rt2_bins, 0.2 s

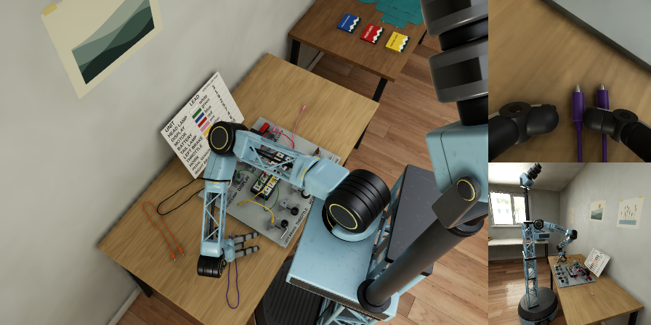R 460 27 10, 6 -65 -75, -93 -30 19, 21, tips 0 -22 157, 30 124 157, 0 22 160, -30 123 158. Base. Camera 168 583 1657, 19 -49 -85, -93 -38 0

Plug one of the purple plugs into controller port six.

0 128 128 128 128 128 128 230 128 132 127 128 128 128 128 129 128 128 128 128 128 128 128
